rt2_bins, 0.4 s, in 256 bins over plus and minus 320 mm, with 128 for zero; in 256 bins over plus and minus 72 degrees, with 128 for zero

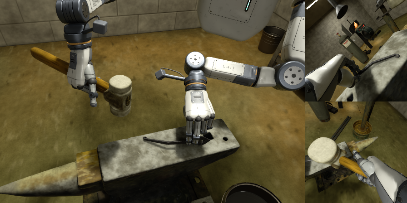R 497 -222 103, -38 38 -85, 90 -8 -43, 0, tips 64 97 78, 21 32 76, 5 29 63, -11 29 57, -27 33 62. L 465 50 27, 36 27 -89, -82 -37 -44, 1, tips 15 -39 123, 24 -56 125, 7 -54 124, -10 -43 56, -22 -42 51. Camera 850 93 539, -64 -29 -71, -47 88 6

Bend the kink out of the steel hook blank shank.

0 128 128 128 128 128 128 255 128 128 128 128 128 128 128 128 128 128 128 128 128 128 128 126 130 128 117 152 127 255 128 128 128 128 128 128 128 128 128 128 128 128 128 128 128
